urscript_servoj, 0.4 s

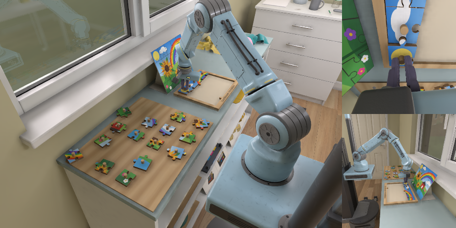R joints 24 52 -13 91 4 46 19, 539 -307 844, -1 0 -100, -97 -24 1, 10. Torso joints 530. Base. Camera 72 604 1504, 40 -67 -63, -86 -51 0
servoj([0.4275, 0.9021, -0.2249, 1.5831, 0.0628, 0.8086, 0.3381])
rq_move(219)
set_torso([0.530])
set_base([0.000, 0.000, 0.0000])

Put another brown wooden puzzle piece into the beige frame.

servoj([0.4297, 0.9150, -0.2215, 1.5828, 0.0705, 0.7935, 0.3400])
rq_move(229)
